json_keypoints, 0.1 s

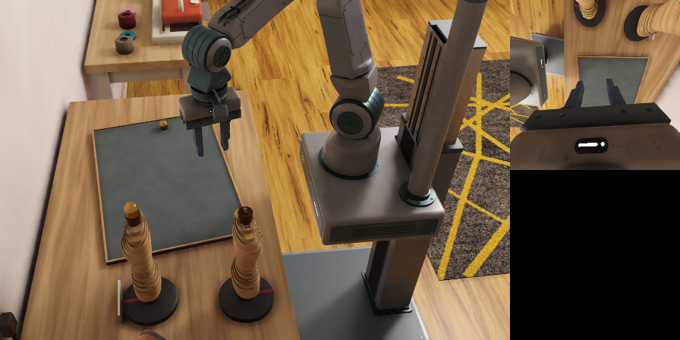R 426 207 295, 1 0 -100, 96 27 1, 42. Base. Camera 438 1070 1014, -9 -73 -67, -99 11 1
{"arm": {"points": [425.3, 206.6, 414.8, 396.0, 198.4, 294.7, 456.0, 215.3, 295.0]}, "base": [0.0, 0.0, 0.000]}

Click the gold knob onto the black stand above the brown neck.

{"arm": {"points": [447.8, 137.0, 393.7, 418.1, 128.7, 273.7, 478.6, 143.6, 273.8]}, "base": [0.0, -0.1, 0.000]}
